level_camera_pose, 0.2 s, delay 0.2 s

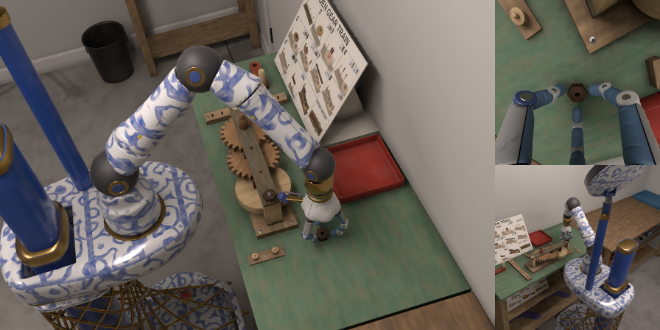R 27 1221 823, 0 100 0, 70 0 71, 42, tips 0 -29 147, 25 14 147, -25 14 147. Base. Camera 2092, -10 75 65, 99 13 0
R507805456500600500570500571042t500500500i500500500m500500500 B500500500

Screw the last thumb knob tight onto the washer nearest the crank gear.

R507809456500600500570500572030t500504499i496498499m504498499
